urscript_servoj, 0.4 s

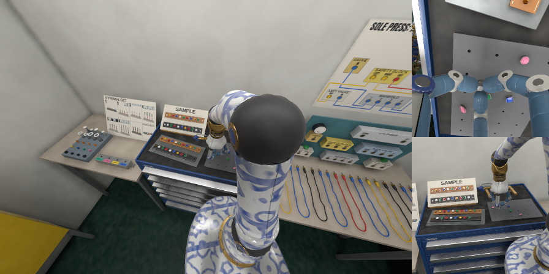R joints -38 9 -36 124 7 49 43, 406 23 1032, 0 -1 -100, 70 -71 1, 8, tips 0 -12 133, 10 6 133, -10 7 133. Torso joints 581. Base. Camera 18 138 1605, 66 -11 -74, -17 -99 0
servoj([-0.6597, 0.1641, -0.6344, 2.1611, 0.1168, 0.8533, 0.7449])
rq_move(240)
set_thumb([0.000, -0.012, 0.133])
set_index([0.010, 0.006, 0.133])
set_middle([-0.010, 0.007, 0.133])
set_torso([0.581])
set_base([0.000, 0.000, 0.0000])

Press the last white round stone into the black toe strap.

servoj([-0.8120, 0.3033, -0.5808, 2.0038, 0.2122, 0.8916, 0.9074])
rq_move(255)
set_thumb([0.000, -0.008, 0.130])
set_index([0.006, 0.004, 0.129])
set_middle([-0.006, 0.004, 0.130])
set_base([0.000, 0.000, 0.0001])
